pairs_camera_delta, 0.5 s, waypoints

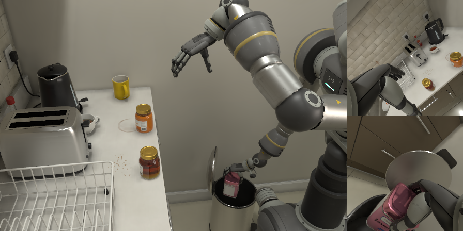R 315 341 1661, -10 81 58, -91 -31 27, 77, tips 13 -4 104, 18 88 104, 4 83 106, -10 82 103, -23 78 90. L 53 -128 875, 0 84 55, 99 -7 11, 81, tips 13 10 103, 18 -89 104, 3 -90 105, -11 -90 102, -24 -88 86. Camera 1663, 0 -84 -55

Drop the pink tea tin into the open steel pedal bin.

R: position x=+13 y=+75 z=+54 rotation rx=+0.1 ry=-2.3 rz=-3.3 grip=-15 thumb thumb_x=-2 thumb_y=+38 thumb_z=-3 index index_x=-2 index_y=-35 index_z=+3 middle middle_x=+0 middle_y=-22 middle_z=-3 ring ring_x=+1 ring_y=-10 ring_z=+1 little little_x=+3 little_y=-2 little_z=+1 | L: position x=-9 y=+84 z=+54 rotation rx=+0.1 ry=+0.9 rz=-1.4
